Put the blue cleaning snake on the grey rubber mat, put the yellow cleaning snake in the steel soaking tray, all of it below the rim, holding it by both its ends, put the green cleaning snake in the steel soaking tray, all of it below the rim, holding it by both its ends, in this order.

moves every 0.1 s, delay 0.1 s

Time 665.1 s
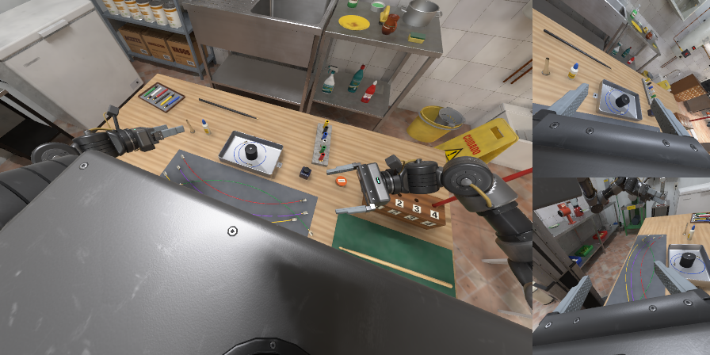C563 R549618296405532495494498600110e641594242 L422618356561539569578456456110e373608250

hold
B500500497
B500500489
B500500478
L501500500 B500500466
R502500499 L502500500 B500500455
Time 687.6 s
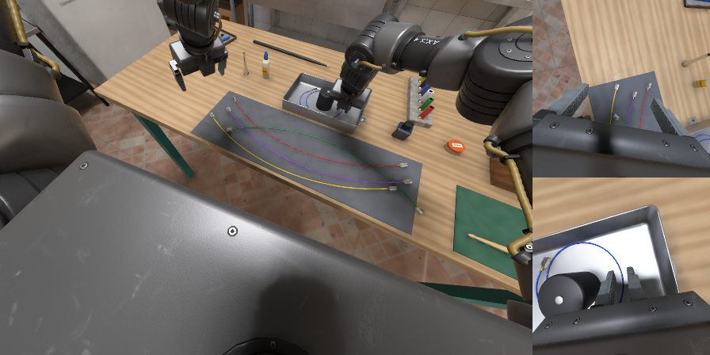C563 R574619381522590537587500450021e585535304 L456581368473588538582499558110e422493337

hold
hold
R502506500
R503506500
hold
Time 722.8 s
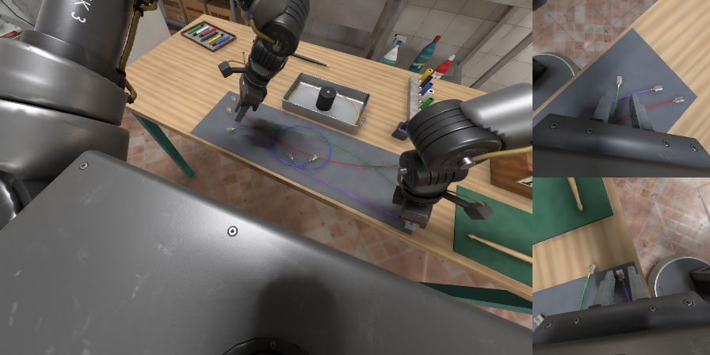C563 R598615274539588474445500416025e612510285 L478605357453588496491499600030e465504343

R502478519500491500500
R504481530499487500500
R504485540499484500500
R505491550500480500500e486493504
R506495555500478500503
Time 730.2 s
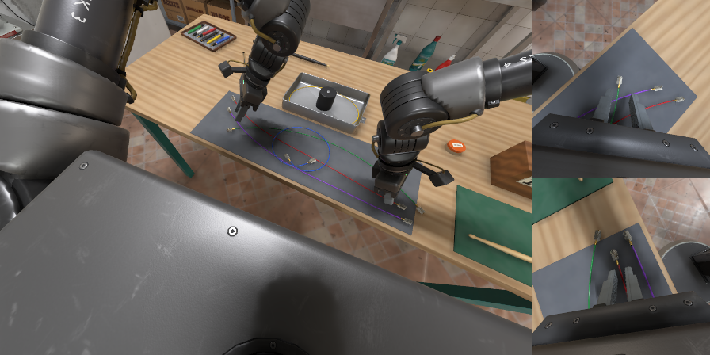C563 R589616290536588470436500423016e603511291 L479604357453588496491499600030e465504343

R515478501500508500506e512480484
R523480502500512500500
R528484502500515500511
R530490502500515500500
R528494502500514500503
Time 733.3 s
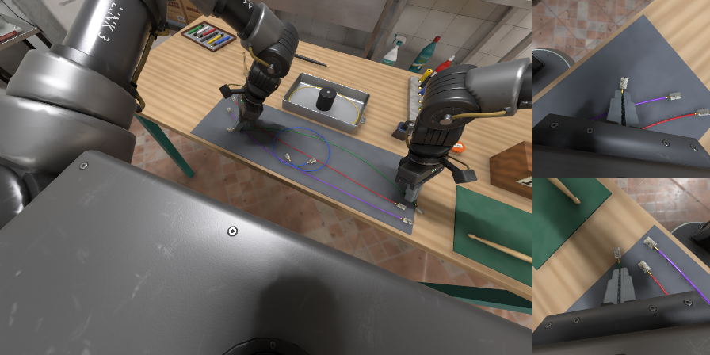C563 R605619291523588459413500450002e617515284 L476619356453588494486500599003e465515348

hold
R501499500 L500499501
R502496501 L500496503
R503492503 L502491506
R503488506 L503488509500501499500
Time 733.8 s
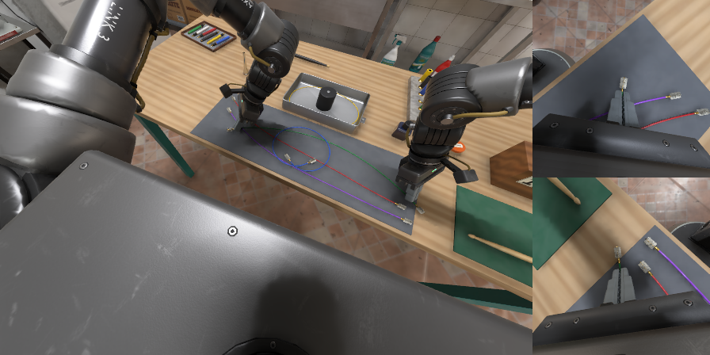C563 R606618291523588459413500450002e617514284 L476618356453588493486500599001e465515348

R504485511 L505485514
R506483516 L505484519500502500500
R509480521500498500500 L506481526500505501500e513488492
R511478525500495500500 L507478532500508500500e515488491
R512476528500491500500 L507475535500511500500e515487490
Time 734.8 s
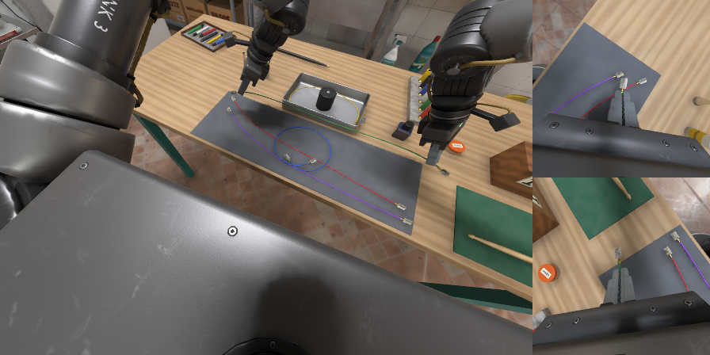C563 R614599311532588466428499431002e605503285 L480599381454588507515501599001e472504341

R505479523500472499500 L504479523500528500500e486487497
R503482521501472499500 L505483520501528500500e480490501
R500487519501472500500 L505488516501528500500e477492502
R499490518500472500500e502490491 L505489515500528500500e475494503
R498492516500473500500e508495492 L505491512500527500500e474495503
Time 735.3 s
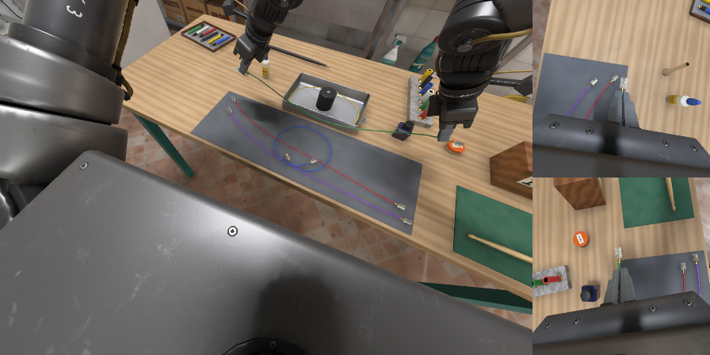C563 R616589322545588484466500406002e598493283 L483589392462588527558500582001e467499340

R498494513500475500500 L506494510500525500500e474499505
R497496511500479500500 L506496508500521499500e477499504
R498497509500483500500e509498494 L504497505500517499500
R497497507500488500500e510502495 L502497504501512500500
R499498505501491501500e511503496 L501499502500509500500e489501502
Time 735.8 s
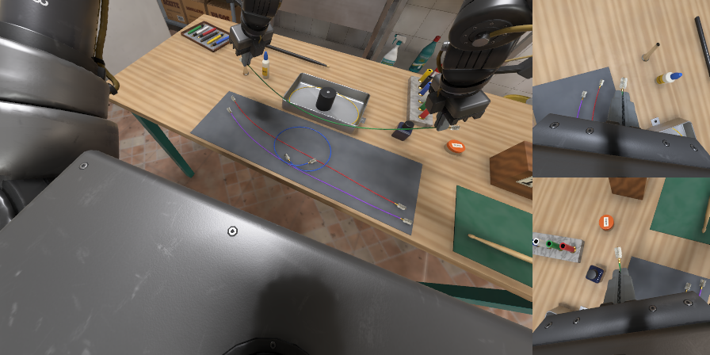C563 R615586329548588502505499400002e601491280 L485586397475589539584500553001e456497341

Re506502498 L501499501500505500500
R500500501500498500500
L500500500
hold
hold
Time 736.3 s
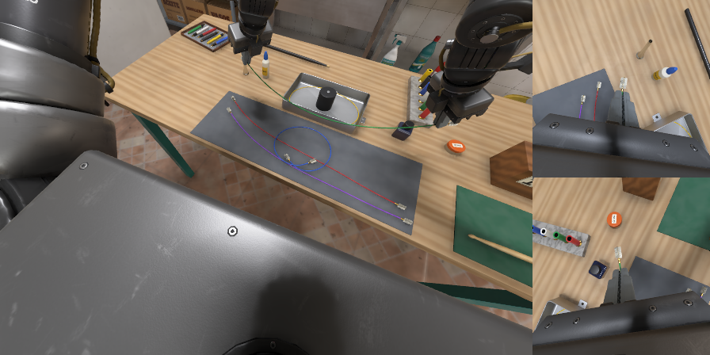C563 R615585330547588506513500401002e603492279 L485585397478588541589500546001e453497342

hold
L500500500
hold
hold
hold
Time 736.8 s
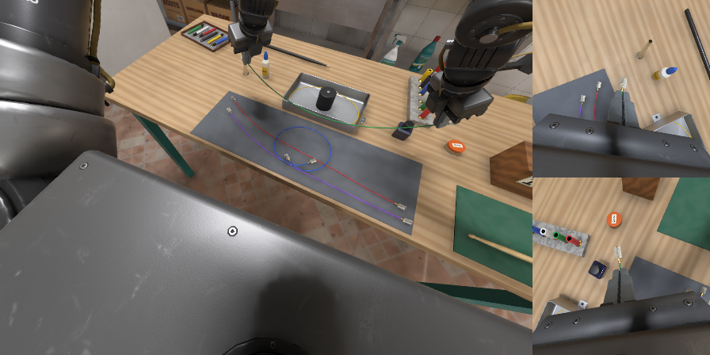C563 R615585330547588506513500401002e603492279 L486585397478588541589500546001e453497342

hold
hold
hold
hold
hold
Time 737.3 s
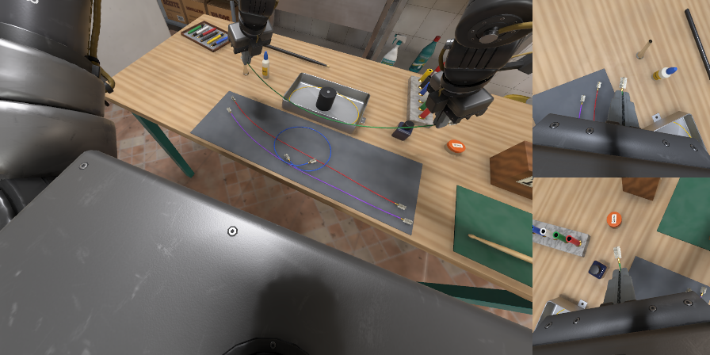C563 R615585330547588506513500401002e603492279 L486585397478588541589500546001e453497342

hold
hold
hold
hold
hold
R499499501500498500500 L501499500500502500500
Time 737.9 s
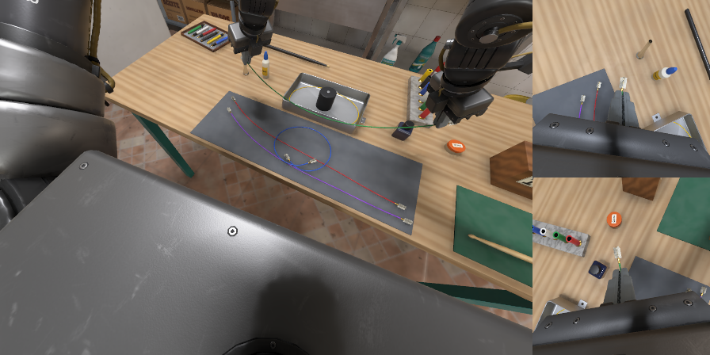C563 R615585330547588506513500401002e603492279 L486585397478588541589500546001e453497342

R497497503500496500500 L503497500500504500500
R493495506499492501500 L505495500499508500500
R490493509499489501500 L507493500499512500500e491500501
R487491512499484501500 L510491500498516500500e487502502
R484489515499481501500e501497497 L512490500498519501500
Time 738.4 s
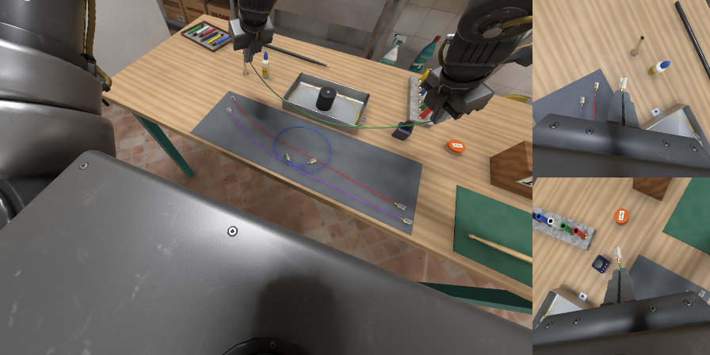C563 R612584333545589510524499403002e603491278 L488583398483589543594501535001e451497341

R481487519498476501500e504499497 L516487500498523501500
R479485521498474501500 L521484500499527502500e487499500
R478484523498471500500 L524483499500529502500
R477482524499470499500e499495497 L527483498500530502500
R476481525499470498500e502499498 L528482498501530502500
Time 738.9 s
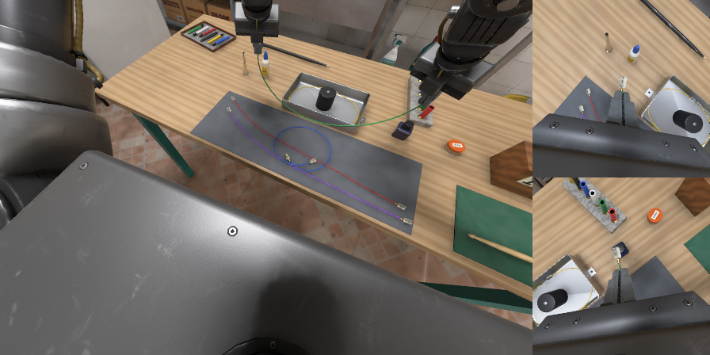C563 R602577342537590525562496422002e602488277 L497577398499589545600504494001e445496341

R477481525500470497500 L531481497502531502500
R478482526500469496500 L533480497503531502500
R478481526501469496500 L535480498504531502500
R477481527501469495500 L536481498505531501500
R476481527502470495500 L536482498505530501500
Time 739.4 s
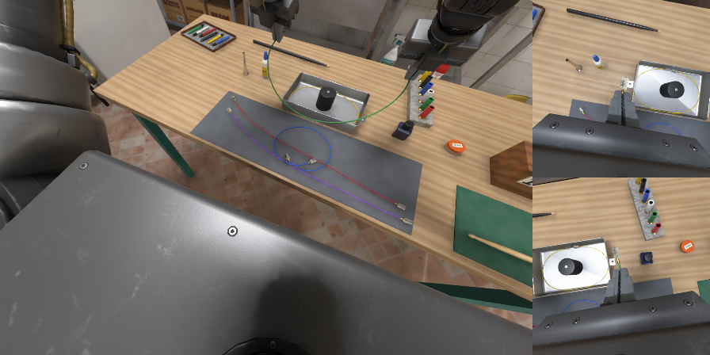C563 R591568355525588540592491462002e601487276 L513568396518588544584510446003e446493339

R476482527502470495500 L536482498505530501500
R476482526502470495500 L537482498505530501500
R477484526503470495500 L537484498506530500500
R477486525503470496500 L536486498506530500500
R478488524503469496500e499501502 L535487498506531500500e512501500
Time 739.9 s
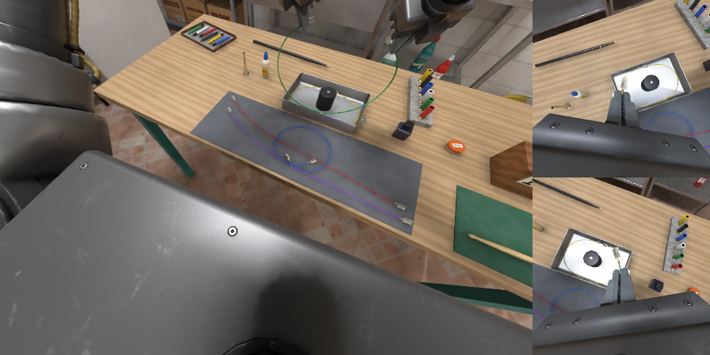C563 R579559368509585552598483510002e599486276 L530559396538585537547517414003e449492338

R479489523504469496500 L534488499505531499500e514502500
R481490521504470496500 L531491499505530499500
R482492519504471497500 L528493499505528498500
R484494517503474498500 L524495499504525498500
R486496514503477498500e505514509 L520496499504523498500
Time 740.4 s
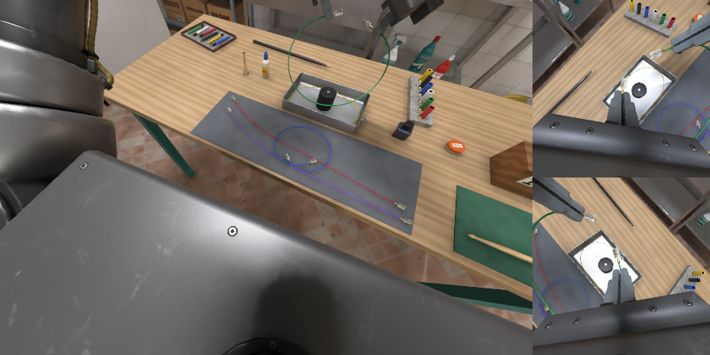C563 R570555378487582556580475555002e598488278 L545555395554582522501525403003e456494339

R488497511503482499500 L515497499503519499500
R491497508503485499500 L512497499502515499500
R494498505502490499500 L509498499501510499500
R496498503501493499500 L505499499501506500500
L502499500501503500500
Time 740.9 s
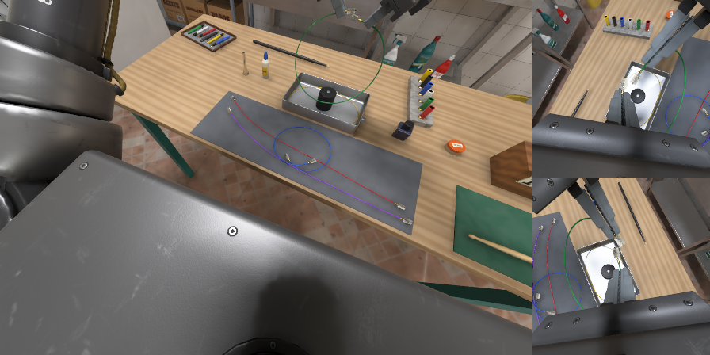C563 R565554382475580554563471572002e599493281 L552554395559580510476529407003e462497340

R499499501
R500500500
hold
hold
hold
R502505504 L502505504
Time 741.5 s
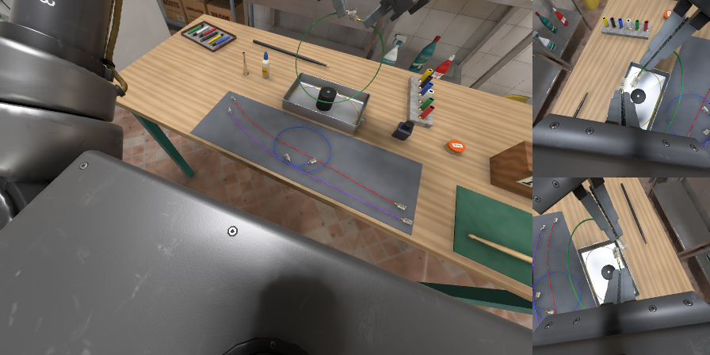C563 R565553383474580554561471574002e599493282 L552553395559580509475529408003e463498340

R505512509 L505512508
R509523517 L510523516
R513533523 L513533523
R515543525 L515543526
R514549523501500501500e503542521 L515549524500500499500
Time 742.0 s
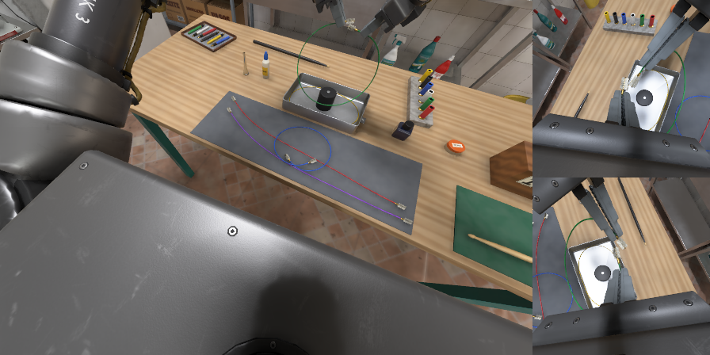C563 R569563390473580553561471574002e598499287 L556563401559580509474529408003e469505342

R510553516502499501500e509543517 L511553516500501498500
R505554508502499502500 L506555509499501497500
R500553500502498503500 L501554501498502496500
R497552495502498505500 L498552496498502496500
R496550494501497505500 L497550493497503497500
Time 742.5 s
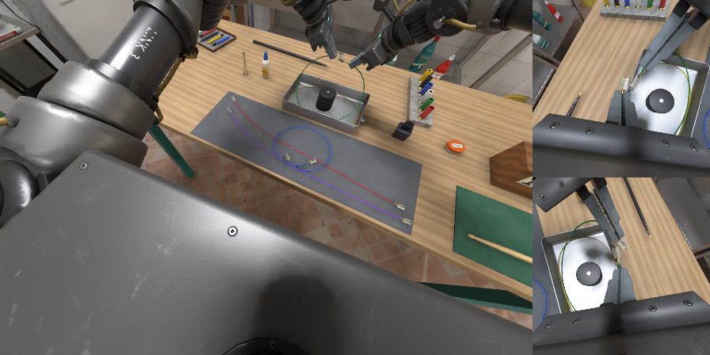C563 R572589395470578555561471574002e602519294 L559589407562578506474528408003e476525347

R497547495500498504500 L496547494497502498500
R498542497498498502500 L497542497497502500500
R498538498497499500500 L497538499498502502500
R499531499496499498500 L497532499499501505500
R501526500495499496500 L494526499501500507500e512517496
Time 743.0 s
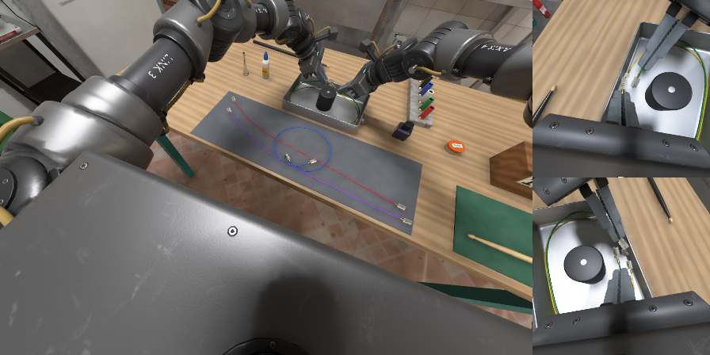C563 R570610393465578552559476577002e605534296 L558610405563578500470524408003e476540350

R505518500496499495500 L492518498502500507500
R505511499497500495500 L491512498502500505500
R506505499498500496500 L491506500502500504500
R504502499 L494502500
R504501500
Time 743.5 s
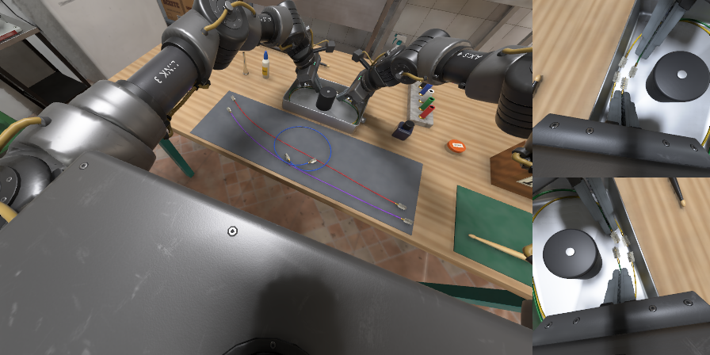C563 R572617393470583547557476579002e599537299 L555617405556583502468524408003e478543349

hold
hold
L499499499
hold
hold
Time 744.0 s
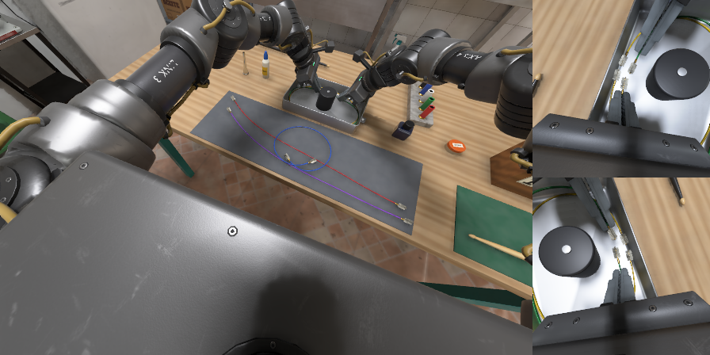C563 R573617393470583547557476579002e599538299 L554617405556583503468524408003e477543349

hold
R500499500500500499512 L500500500500500500511
hold
hold
hold
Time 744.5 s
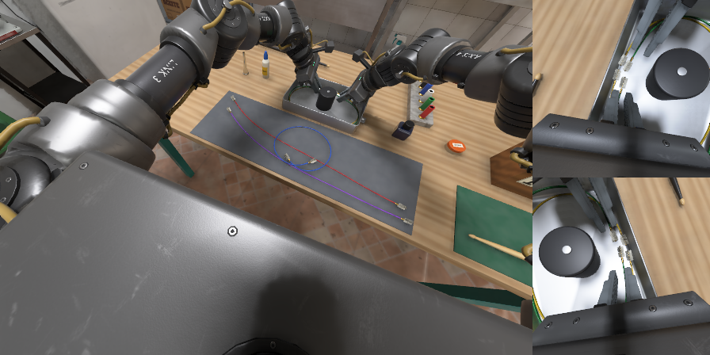C563 R573617393471583547557476579014e599537299 L554617405556583502468524408014e477543349

R500500499 L501499499
hold
hold
hold
hold
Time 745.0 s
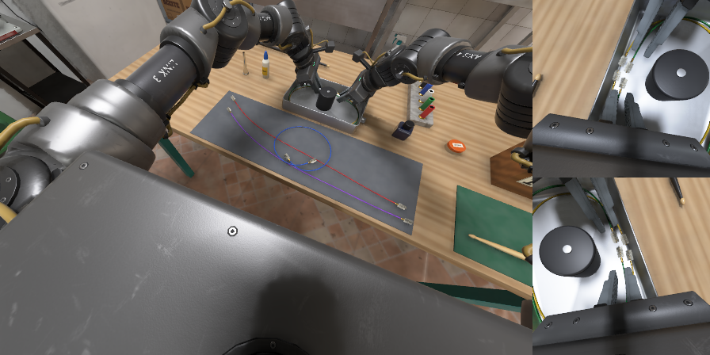C563 R573617393471583547557476579014e599537299 L554617405556583503468524408014e477543349

hold
hold
L499499500
hold
L498499501
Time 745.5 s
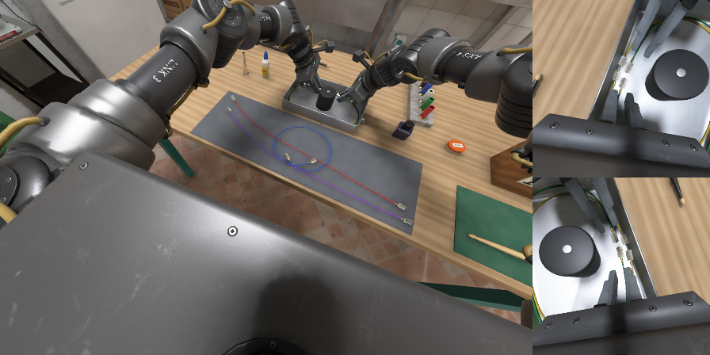C563 R573617393471583547557476579014e599537299 L554617405556583502468524408014e477543349

L499500500
L499500500
hold
hold
R500500500501497499500e501504500 L500499500502503501500
R500499500502493496500e502504500 L499499500505507501500
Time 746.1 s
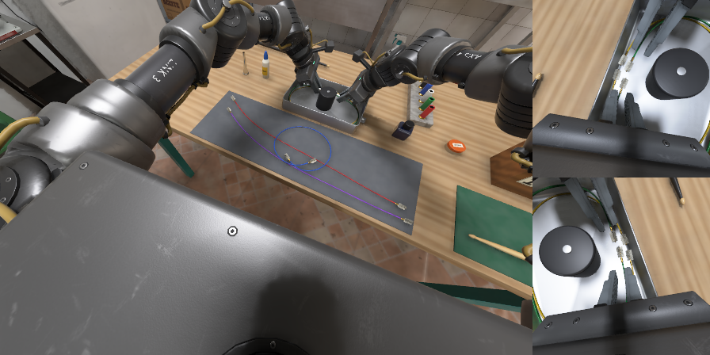C563 R573617393471583547557476579014e599537299 L554617405556583502468524408014e477543349

R500499499504487493500 L500499499509513501500
R500499499506482489500 L499499499512518501500e499498501
R499498499508478487500e502498499 L499499499515523501500
R499498499509476486500 L499499499517524501500e497499502
R500498499509476486500e502498499 L499499499517525501500
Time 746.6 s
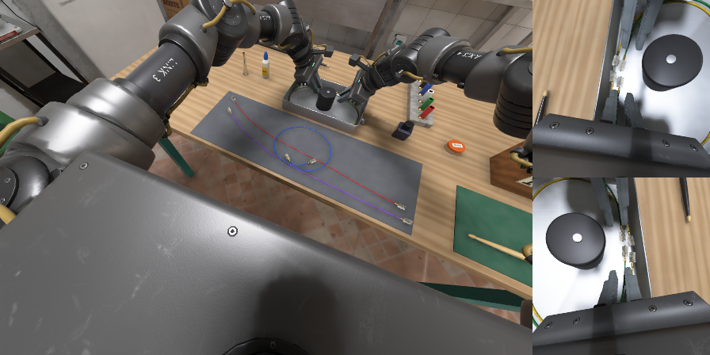C563 R573617393471584547533463587014e599538299 L554617405555583503448537423014e477542349

R500498498508476485500 L499498498517524502500
R501494497508478487500 L499494499515522502500
R501487496507481489500 L498488498513518501500
R503477494505489493500 L495477498508511500500
R502469493 L492469497504504499500
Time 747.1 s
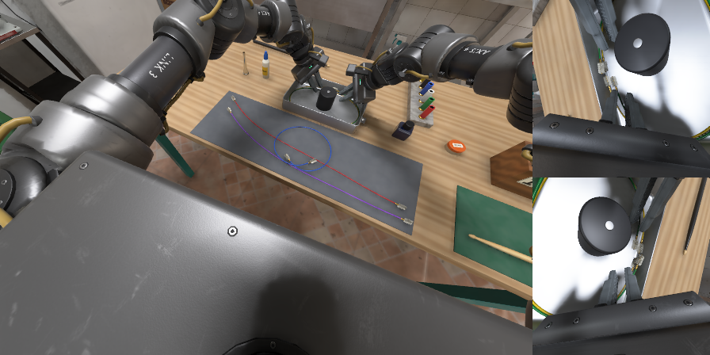C563 R574614392472583547490448585014e600534298 L553614404554584504424551460014e476538349

R503470493501501500500 L492468498
R502477494500502501500 L494476498499498499500
R501488497 L497488499
R501495499499501501500
R500500500
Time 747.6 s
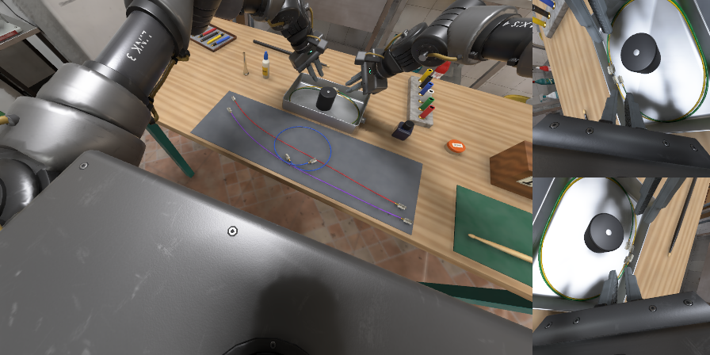C563 R575602390473583549487446583014e604524295 L550603404555583506424553463014e470528350

hold
hold
R500498498500503501500 L499499500500499500500
R500497496500506502500 L497498499499497500500
R501493492499511503500 L495496498498495500500
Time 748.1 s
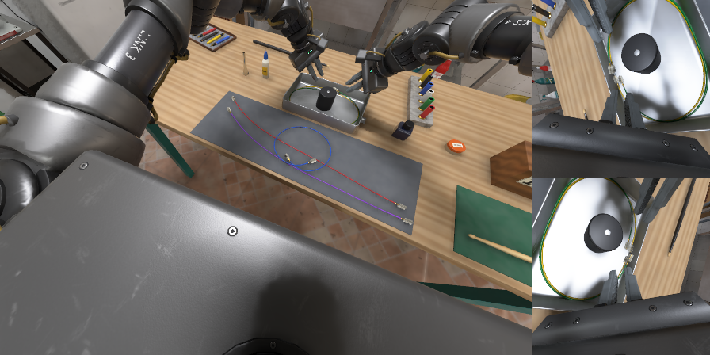C563 R574602389472583549489447584014e604524295 L550603403555583505424553462014e470527350

R502490489498515504504 L494494497497494500503
R503486485496521506500 L491492496496491500500
R504485482496526507505 L490491495496489500500
R504483479495529508500 L489491495495488500500
R505482478495530509507 L488491495495488500500
